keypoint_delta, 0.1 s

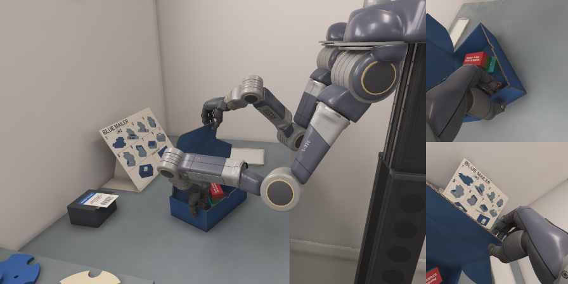R -17 289 962, -19 91 36, -73 -38 57, 15, tips 15 30 124, 21 62 125, 4 60 126, -13 58 122, -28 61 109. L -66 526 765, -11 99 0, -58 -7 -81, 12, tips 15 -32 124, 21 -58 126, 4 -61 126, -13 -59 122, -27 -61 109. Base. Camera 1388, -1 35 94, 100 3 0

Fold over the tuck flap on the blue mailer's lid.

R500500500494497504506503496t500504500i500495500m500494500r500494499l500495500 L500500500504501506495500494t500496500i500502500m500506500r500505500l500506500 B500500500
